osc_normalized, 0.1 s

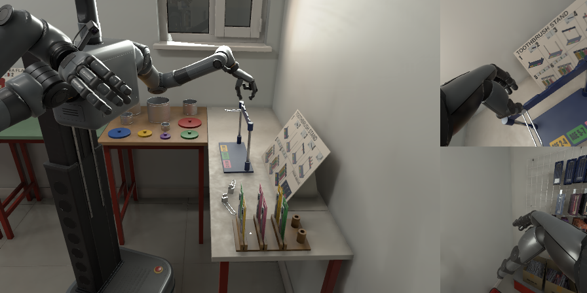R 393 -375 577, 75 10 -65, 45 -80 39, 96, tips 17 -13 122, 29 106 123, 6 107 125, -18 107 121. L 462 526 303, 6 0 -100, -95 -30 -6, 31, tips 17 -23 123, 26 -71 125, 6 -70 124, -13 -40 67. Base. Camera 723 -864 772, -23 85 -47, 96 28 3

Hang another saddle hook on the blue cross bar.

[0.000, 0.000, 0.000, 0.000, 0.000, 0.000, -1.00, 0.000, 0.000, 0.000, 0.000, 0.000, 0.000, 0.000, 0.000, 0.000, 0.000, 0.000, 0.000, 0.044, -0.085, 0.011, 0.035, -0.033, -0.103, 0.34, 0.000, 0.000, 0.000, 0.000, 0.000, 0.000, 0.000, 0.000, 0.000, 0.000, 0.000, 0.000, 0.000, 0.000, 0.000]
